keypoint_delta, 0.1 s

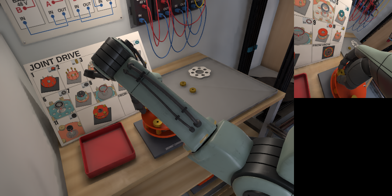R -49 393 459, 0 100 0, 45 0 89, 15, tips 20 38 148, 32 75 150, 6 70 148, -13 49 75. Base. Camera 504, -7 62 78, 99 11 0

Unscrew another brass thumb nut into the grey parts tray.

R500500501509500512489500488t506544478i495476490m500484492r500500497 B500500500
